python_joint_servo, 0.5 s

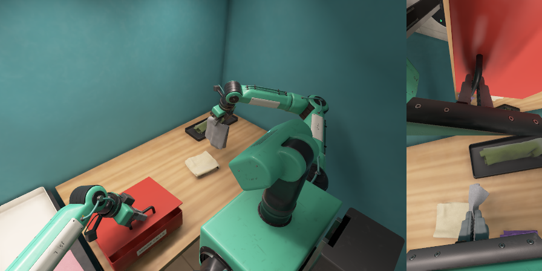R joints 111 66 -92 117 88 -87 51, 558 -336 201, 38 0 -93, -1 -100 0, 4. L joints 109 70 -100 131 -55 65 -31, 395 185 149, -12 -58 -81, 99 0 -15, 10. Torso joints 543. Base. Camera -64 374 841, 56 -56 -61, -69 -72 3
right.servo_j([1.943, 1.156, -1.610, 2.039, 1.536, -1.526, 0.892])
right.gripper.move(0.004)
left.servo_j([1.907, 1.220, -1.737, 2.288, -0.953, 1.142, -0.546])
left.gripper.move(0.010)
torso.move(0.543)
base.move(0.000, 0.000, 0.000)

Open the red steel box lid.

right.servo_j([1.944, 1.158, -1.609, 2.042, 1.536, -1.527, 0.893])
left.servo_j([1.917, 1.192, -1.714, 2.237, -0.875, 1.193, -0.530])
left.gripper.move(0.008)
